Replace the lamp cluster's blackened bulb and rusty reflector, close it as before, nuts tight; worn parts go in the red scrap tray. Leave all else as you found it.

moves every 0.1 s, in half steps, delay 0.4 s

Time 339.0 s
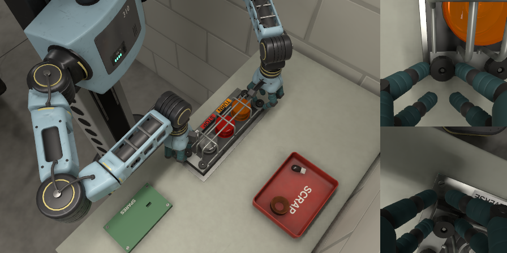C560 R484721352500600500532500595008t519485630i519510629m481519631r481481631e429667300 L549721396500600500423500563023t518518632i519478632m481485631r481514631e528660470

Rt500495502i500506503m500492498r500506498 L504498478500652500500m500511495r500489495e498500469
Rt500493503i500509504m500495499r500503499 L499498477500648500500e496502475
Rt500495502i500507503m500494498r500505499 L496498482500612500500e497498480
Rt500503499i500496499m500486495r500513496 L497498490500566500500e498500486
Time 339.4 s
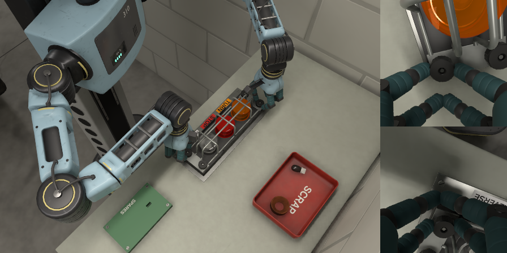C560 R485721352500600500533500595000t519491627i519504626m481518631r481482631e429667300 L550721395500600500453500588020t519516630i519480631m481494627r481506628e528659468

R500500500t500509496i500488494m500479491r500519492
Ri500488494 L497498500
Ri500493496
Rt500498501i500501501m500487496r500511496
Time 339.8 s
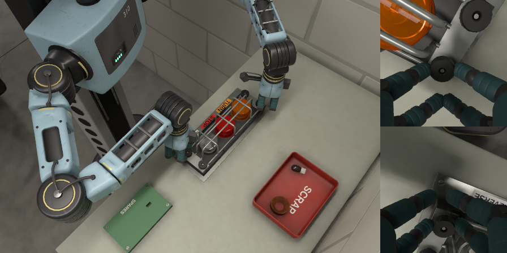C560 R485721352500600500533500595009t519486630i519511629m481519631r481482631e429667300 L551721391500600500526500596020t519517630i519481631m481494628r481506628e527659464

R499500502t500493503i500509504m500495499r500503499
hold
Ri500507502
hold
